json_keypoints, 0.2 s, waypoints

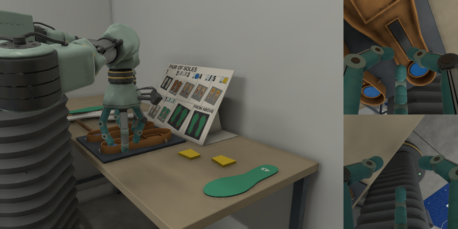R 440 -120 929, -1 0 -100, -69 -72 1, 56, tips 0 -36 147, 31 18 147, -31 18 147. L 397 169 876, 4 -7 -100, 63 -77 8, 22, tips 0 19 147, 17 -10 147, -17 -10 147. Base. Camera 603 -780 1176, -6 96 -26, 100 6 -1
{"right": {"points": [440.9, -119.2, 1048.9, 466.5, -92.4, 928.7, 414.0, -146.9, 929.1], "thumb": [0.0, -35.8, 146.5], "index": [31.1, 18.0, 146.5], "middle": [-31.0, 17.7, 146.9]}, "left": {"points": [391.9, 177.8, 995.8, 410.2, 152.5, 878.0, 383.7, 185.2, 874.4], "thumb": [0.0, 18.8, 146.6], "index": [16.5, -9.8, 146.7], "middle": [-16.6, -9.8, 147.1]}, "base": [0.0, 0.0, 0.000]}

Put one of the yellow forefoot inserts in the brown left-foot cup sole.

{"right": {"points": [440.9, -119.2, 1048.9, 466.4, -92.6, 928.7, 414.1, -147.0, 929.1], "thumb": [0.0, -35.9, 146.5], "index": [31.2, 18.0, 146.5], "middle": [-30.7, 17.5, 146.8]}, "left": {"points": [415.0, 170.4, 998.5, 437.6, 142.3, 881.1, 402.3, 181.1, 876.8], "thumb": [0.0, 26.9, 146.6], "index": [23.5, -13.8, 146.7], "middle": [-23.1, -13.8, 147.1]}}
